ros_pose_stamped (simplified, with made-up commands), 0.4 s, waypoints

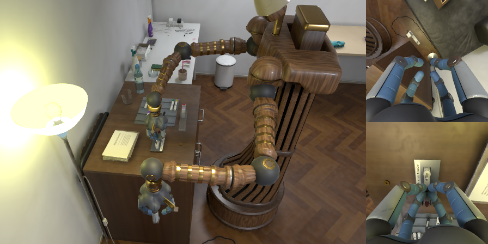R 624 234 902, -1 0 -100, 75 -66 -1, 11, tips 0 -15 177, 16 1 177, 1 15 177, -16 -1 177. L 502 780 1018, 0 0 -100, -17 99 0, 33, tips 0 26 179, 26 0 179, 0 -26 178, -27 0 179. Base. Camera 311 1361 2062, 10 -74 -67, -99 -14 0
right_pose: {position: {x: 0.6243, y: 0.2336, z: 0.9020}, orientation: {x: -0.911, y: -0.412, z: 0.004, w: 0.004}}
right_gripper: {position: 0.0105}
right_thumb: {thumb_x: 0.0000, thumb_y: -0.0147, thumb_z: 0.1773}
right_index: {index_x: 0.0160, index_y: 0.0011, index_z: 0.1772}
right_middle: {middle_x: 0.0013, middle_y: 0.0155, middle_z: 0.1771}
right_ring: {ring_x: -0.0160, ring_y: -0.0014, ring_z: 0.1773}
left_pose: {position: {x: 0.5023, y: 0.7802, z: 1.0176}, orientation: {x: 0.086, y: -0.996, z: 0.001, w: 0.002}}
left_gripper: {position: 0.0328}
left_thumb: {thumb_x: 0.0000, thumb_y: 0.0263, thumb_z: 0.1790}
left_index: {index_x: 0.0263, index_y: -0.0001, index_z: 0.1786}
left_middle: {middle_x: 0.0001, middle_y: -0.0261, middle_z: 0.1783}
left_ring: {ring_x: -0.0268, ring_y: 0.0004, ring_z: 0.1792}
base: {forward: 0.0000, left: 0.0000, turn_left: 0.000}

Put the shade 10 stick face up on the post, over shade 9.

right_pose: {position: {x: 0.6243, y: 0.2333, z: 0.9010}, orientation: {x: -0.911, y: -0.412, z: 0.003, w: 0.004}}
right_gripper: {position: 0.0363}
right_thumb: {thumb_x: 0.0000, thumb_y: -0.0277, thumb_z: 0.1793}
right_index: {index_x: 0.0274, index_y: 0.0000, index_z: 0.1793}
right_middle: {middle_x: 0.0002, middle_y: 0.0274, middle_z: 0.1791}
right_ring: {ring_x: -0.0274, ring_y: 0.0005, ring_z: 0.1794}
left_gripper: {position: 0.0329}
left_thumb: {thumb_x: 0.0000, thumb_y: 0.0262, thumb_z: 0.1790}
left_index: {index_x: 0.0264, index_y: 0.0000, index_z: 0.1786}
left_middle: {middle_x: 0.0000, middle_y: -0.0262, middle_z: 0.1783}
left_ring: {ring_x: -0.0267, ring_y: 0.0004, ring_z: 0.1792}
base: {forward: -0.0001, left: -0.0001, turn_left: 0.000}
